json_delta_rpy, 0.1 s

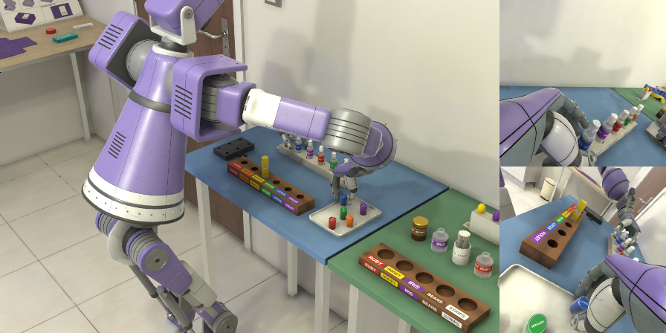R 410 -274 848, 0 -1 -100, 10 99 -1, 26, tips 15 27 124, 24 68 125, 6 67 125, -10 40 66. L 504 21 869, -33 -78 -53, -92 39 0, 34, tips 15 -22 124, 24 -71 125, 6 -72 125, -10 -40 66. Base. Camera -742 -1316 1868, 53 68 -51, 78 -63 -3

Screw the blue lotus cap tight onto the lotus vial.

{"right": {"grip": 0.19}}
